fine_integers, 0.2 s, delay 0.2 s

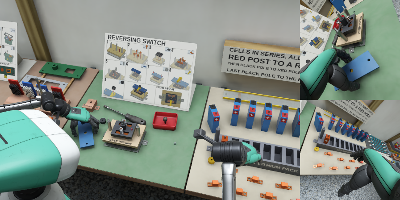R 535 -308 1069, 0 0 -100, 100 0 0, 96, tips 15 -12 123, 21 106 124, 4 106 125, -13 107 122, -28 104 102. L 406 318 872, -1 -2 -100, -84 55 -1, 69, tips 15 -4 125, 24 -88 126, 6 -89 125, -10 -40 66, -21 -39 60. Base. Camera -41 -550 1926, 50 52 -69, 68 -73 -5
53469,-30832,106881,-22211,-22211,8,9600,1494,-1202,12307,2112,10564,12424,394,10633,12532,-1255,10668,12163,-2816,10436,10223,40581,31810,87206,14881,-27505,223,6901,1491,-429,12506,2353,-8810,12574,613,-8851,12550,-953,-3993,6550,-2142,-3903,5967,0,0,0

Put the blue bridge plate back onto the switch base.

53477,-30848,106874,-22212,-22209,9,9600,1492,-1201,12307,2112,10562,12425,393,10631,12533,-1256,10666,12163,-2816,10434,10224,40597,31789,87199,14910,-27523,260,6443,1491,-529,12506,2353,-8510,12574,613,-8351,12549,-957,-4007,6554,-2112,-3915,5938,-1,8,3
